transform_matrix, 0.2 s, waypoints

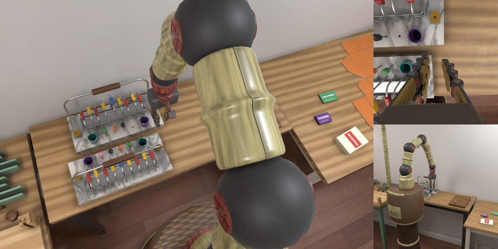R 546 2 102, 1 2 -100, 11 -99 -2, 24. Base. Camera 85 142 1005, 40 -22 -89, -30 -95 10
matrix: 0.994 0.108 0.009 0.546 0.108 -0.994 0.017 0.002 0.011 -0.016 -1.000 0.102; gripper: 0.024
base: 0.000 0.000 0.000

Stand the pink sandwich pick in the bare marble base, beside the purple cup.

matrix: 0.994 0.108 0.011 0.513 0.108 -0.994 0.011 -0.103 0.012 -0.009 -1.000 0.102
base: 0.001 0.000 0.000
